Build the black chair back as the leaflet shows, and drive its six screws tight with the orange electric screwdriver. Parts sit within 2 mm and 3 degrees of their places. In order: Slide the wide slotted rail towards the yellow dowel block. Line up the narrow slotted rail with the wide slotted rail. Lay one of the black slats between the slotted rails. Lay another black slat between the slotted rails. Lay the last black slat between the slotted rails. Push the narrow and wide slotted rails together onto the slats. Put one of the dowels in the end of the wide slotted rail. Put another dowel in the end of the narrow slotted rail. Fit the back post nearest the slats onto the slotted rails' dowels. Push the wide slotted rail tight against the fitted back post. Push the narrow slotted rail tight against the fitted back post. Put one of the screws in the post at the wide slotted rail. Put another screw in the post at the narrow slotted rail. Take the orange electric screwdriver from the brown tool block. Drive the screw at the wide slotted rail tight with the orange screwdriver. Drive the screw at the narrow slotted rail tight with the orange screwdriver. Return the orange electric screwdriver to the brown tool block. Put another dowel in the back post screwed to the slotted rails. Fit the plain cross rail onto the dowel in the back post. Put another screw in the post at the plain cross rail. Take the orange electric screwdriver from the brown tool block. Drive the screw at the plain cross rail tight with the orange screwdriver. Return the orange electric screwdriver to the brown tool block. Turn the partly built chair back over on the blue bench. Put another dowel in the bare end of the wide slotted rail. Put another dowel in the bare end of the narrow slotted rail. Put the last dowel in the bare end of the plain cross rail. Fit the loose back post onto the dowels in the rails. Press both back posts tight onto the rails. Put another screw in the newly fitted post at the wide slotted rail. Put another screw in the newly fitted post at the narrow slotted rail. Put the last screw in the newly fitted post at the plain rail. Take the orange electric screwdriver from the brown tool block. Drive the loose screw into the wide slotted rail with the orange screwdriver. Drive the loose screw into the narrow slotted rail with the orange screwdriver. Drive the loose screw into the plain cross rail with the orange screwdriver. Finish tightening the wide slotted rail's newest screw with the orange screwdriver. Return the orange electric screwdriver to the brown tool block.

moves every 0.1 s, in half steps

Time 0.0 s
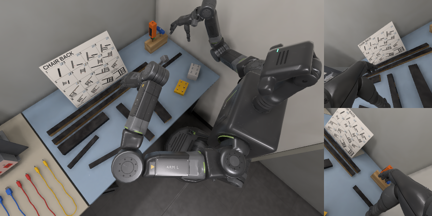C565 R541659447500600500413500549096t515488623i521606624m504606625r487607622l472604602e607673434 L485655350500600500587500451096t515512623i521394624m504394625r487393622l472396602e486630264

R501498497 L501498497
B499504497
B497514490
B495527481
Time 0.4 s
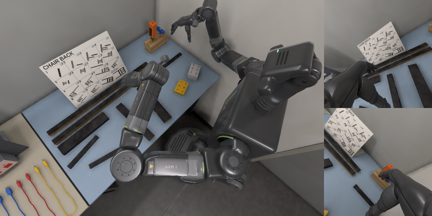C565 R543659445500600499414501551096t515488623i521606624m504606625r487607622l472604602e607673431 L485655350500600499586500449096t515512623i521394624m504394625r487393622l472396602e485630263

B494540472
B492550466
B491557461
B491561458
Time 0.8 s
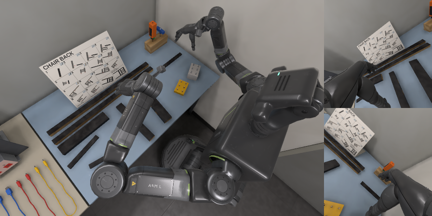C565 R548658428501600500420500560096t515488623i521606624m504606625r487607622l472604602e611673411 L480655339500600500580500441096t515512623i521394624m504394625r487393622l472396602e473630255

B491560457
B491556460
B492549465
B494540472
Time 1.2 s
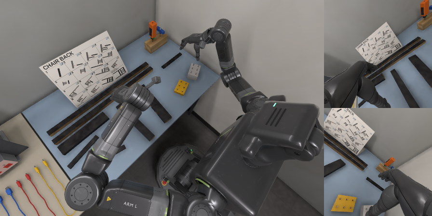C565 R553658411501600500427500568096t515488623i521606624m504606625r487607622l472604602e614673386 L475655331500600500573500432096t515512623i521394624m504394625r487393622l472396602e458630249

B496527481
B498513491
hold
hold
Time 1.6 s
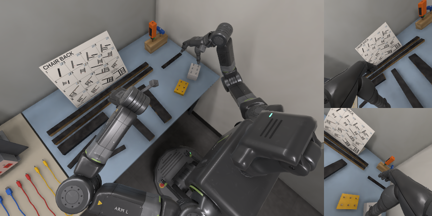C565 R554659408501600500429500570096t515488623i521606624m504606625r487607622l472604602e614673379 L474655330500600500571500430096t515512623i521394624m504394625r487393622l472396602e453630247

hold
hold
hold
hold
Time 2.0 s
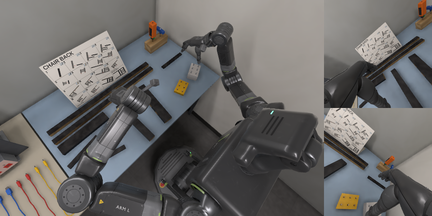C565 R554658408501600500429500570096t515488623i521606624m504606625r487607622l472604602e614673379 L474655330500600500572500430096t515512623i521394624m504394625r487393622l472396602e453630247

hold
hold
R502498499
hold
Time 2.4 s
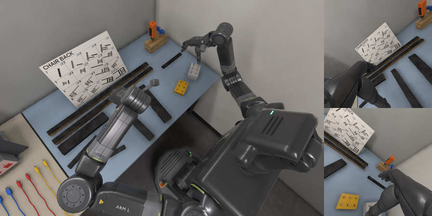C565 R554659408501600500429500570096t515488623i521606624m504606625r487607622l472604602e614673379 L474655330500600500572500430096t515512623i521394624m504394625r487393622l472396602e453630247

R500500496 L500500496
R499510496e505508502 L499510496e499530509
R499524498e509522505 L499526498e498562516
R500542500e509536507 L500544500e497582520
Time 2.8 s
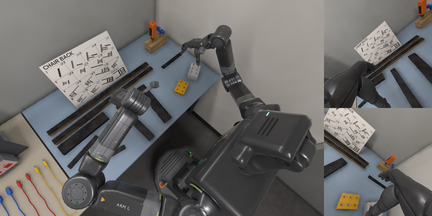C565 R554663408501600500429501570096t515488623i521606624m504606625r487607622l472604602e615676379 L474659330500600500572500430096t515512623i521394624m504394625r487393622l472396602e453636248

R500550500e513544506 L500552500e497586519
R499550498e511544506 L499552498e497580519
R500544496500500500500e507542508 L499546498500500500500e496572517
R500542496e506542509 L500544496e497570519
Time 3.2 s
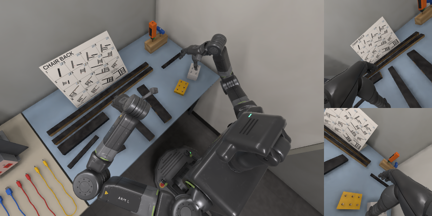C565 R554674409501600500429501570096t515488623i521606624m504606625r487607622l472604602e618685381 L474670330500600499572499430096t515512623i521394624m504394625r487393622l472396602e453653252

R501538497e502540510 L501540497e497564519
R499540498e504540509 L501540497e495564519
R501540497e504538511 L501540497e495566521
R501536497e505536513 L500536496e496568523
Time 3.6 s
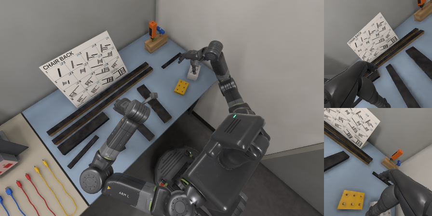C565 R554683409501600500429501570096t515488623i521606624m504606625r487607622l472604602e619694382 L474679330500600499571499430096t515512623i521394624m504394625r487393622l472396602e452667256

R501524497e503528518 L500526496e494554524
R502510495e504514516 Le494528517
R502498495e506502509 L503498497
hold
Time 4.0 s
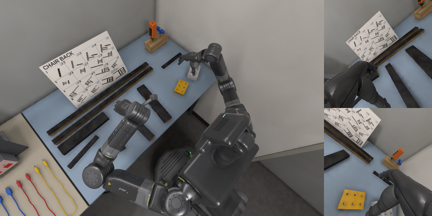C565 R554685409501600500429500570096t515488623i521606624m504606625r487607622l472604602e620697385 L474681330500600500572500430096t515512623i521394624m504394625r487393622l472396602e451674259

hold
hold
hold
hold
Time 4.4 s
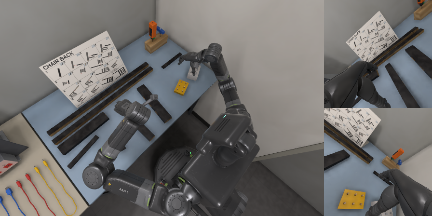C565 R554685408501600500429501570096t515488623i521606624m504606625r487607622l472604602e620697385 L475681330500600499571499430096t515512623i521394624m504394625r487393622l472396602e451674259

Li501500500r500511501l500502501
Li502500500m501500500r500542494l502524507
Lm502500500r502564467l506554496
Li502500500r503552448l507562468
